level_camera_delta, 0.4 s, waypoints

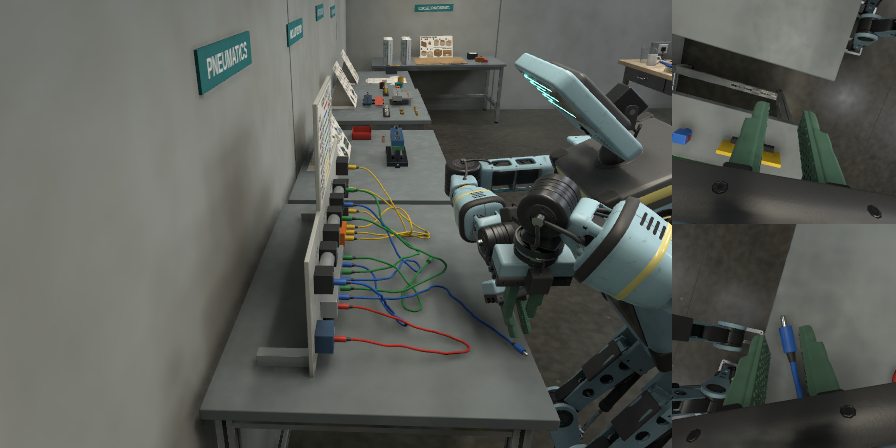R 395 708 1001, 20 86 -46, -91 -1 -41, 26. L 288 485 745, 0 97 25, 100 0 -1, 26. Base. Camera 761, -1 40 91, 100 2 0

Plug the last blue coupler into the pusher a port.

R500539500500500499500 L500500500 B500500500
